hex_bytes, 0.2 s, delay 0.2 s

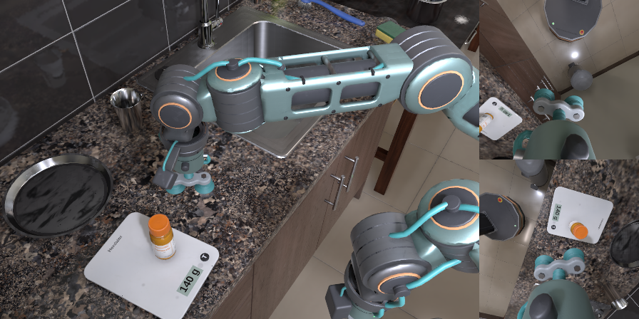R -80 570 450, -2 100 0, -100 -2 -3, 40. L 160 600 235, 0 100 0, 15 0 -99, 40. Camera 1699, 0 75 67, 100 0 0

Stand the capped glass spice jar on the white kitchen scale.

7F97FB7F5800800800000800800800800800800000
